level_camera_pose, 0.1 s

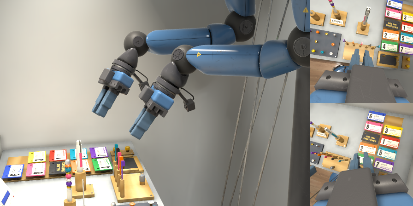R -159 355 1324, -47 81 -35, -59 0 80, 14. L -49 374 1185, -56 82 -12, -20 0 98, 14. Base. Camera 531, 0 24 97, 100 0 0
R460589581453581465441500580014 L488593546444582488480500598014 B500500500

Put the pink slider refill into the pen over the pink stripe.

L486600546
